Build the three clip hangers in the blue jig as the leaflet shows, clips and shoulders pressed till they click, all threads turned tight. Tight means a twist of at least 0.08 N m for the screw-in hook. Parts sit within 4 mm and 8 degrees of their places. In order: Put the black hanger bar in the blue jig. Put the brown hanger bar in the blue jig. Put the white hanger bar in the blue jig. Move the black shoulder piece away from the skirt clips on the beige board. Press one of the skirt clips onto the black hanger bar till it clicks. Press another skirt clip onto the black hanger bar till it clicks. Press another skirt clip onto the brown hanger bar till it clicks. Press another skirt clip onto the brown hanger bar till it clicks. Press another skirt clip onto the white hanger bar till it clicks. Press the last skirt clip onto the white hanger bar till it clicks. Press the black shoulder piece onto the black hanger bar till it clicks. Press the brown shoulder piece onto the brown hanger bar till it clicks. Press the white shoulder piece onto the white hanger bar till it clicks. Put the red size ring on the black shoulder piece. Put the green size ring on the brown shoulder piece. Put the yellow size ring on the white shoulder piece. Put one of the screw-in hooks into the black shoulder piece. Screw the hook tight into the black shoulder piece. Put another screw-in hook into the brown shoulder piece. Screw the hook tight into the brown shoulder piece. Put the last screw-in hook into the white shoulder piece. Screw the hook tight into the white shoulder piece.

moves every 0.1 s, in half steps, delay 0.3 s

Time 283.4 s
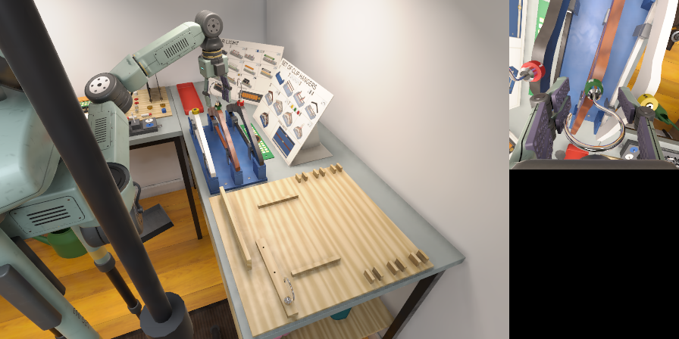C539 R462614484500600500433500426062e394587435

R501502498500396500500e502502501
R500500500500402500500e502508504
R500500500500440500500
R500500500500478500500
hold
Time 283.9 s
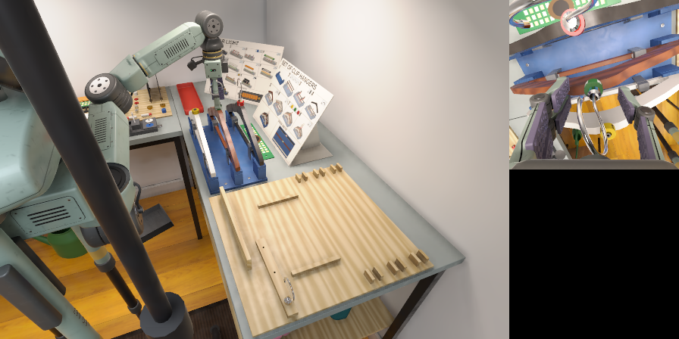C539 R462614484500600500523500403062e394587435

R500500500500500500474
hold
hold
hold
hold
